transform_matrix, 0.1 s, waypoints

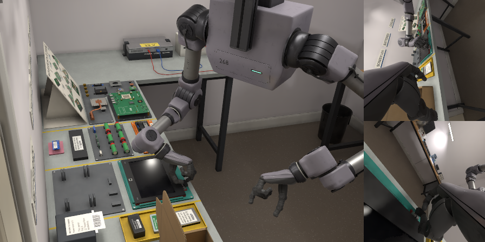R 224 -90 28, 20 45 -87, -75 64 16, 2, tips 15 33 109, 22 56 110, 5 44 67, -12 42 60, -27 39 54. L 268 230 136, 58 0 -82, 0 100 0, 49, tips 15 -3 125, 24 -90 126, 5 -43 75, -11 -40 67, -27 -38 60. Base. Camera 1200 551 978, -71 -49 -51, -59 80 5
right matrix: -0.631 -0.748 0.204 0.224 -0.616 0.644 0.454 -0.090 -0.471 0.161 -0.867 0.028; gripper: 0.002; thumb: 0.015 0.033 0.109; index: 0.022 0.056 0.110; middle: 0.005 0.044 0.067; ring: -0.012 0.042 0.060; little: -0.027 0.039 0.054
left matrix: -0.817 0.000 0.577 0.268 -0.001 1.000 -0.001 0.230 -0.577 -0.001 -0.817 0.136; gripper: 0.049; thumb: 0.015 -0.003 0.125; index: 0.024 -0.090 0.126; middle: 0.005 -0.043 0.075; ring: -0.011 -0.040 0.067; little: -0.027 -0.038 0.060
base: 0.000 0.000 0.000

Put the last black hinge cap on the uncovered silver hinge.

right matrix: -0.636 -0.739 0.222 0.225 -0.617 0.661 0.427 -0.090 -0.463 0.135 -0.876 0.026; gripper: 0.000; thumb: 0.016 0.037 0.107; index: 0.022 0.052 0.108; ring: -0.012 0.042 0.059; little: -0.028 0.039 0.054
left matrix: -0.814 0.010 0.581 0.269 0.006 1.000 -0.009 0.230 -0.581 -0.003 -0.814 0.136; gripper: 0.048; thumb: 0.015 -0.002 0.125; index: 0.025 -0.090 0.126; middle: 0.005 -0.044 0.074; ring: -0.011 -0.040 0.066; little: -0.027 -0.038 0.059
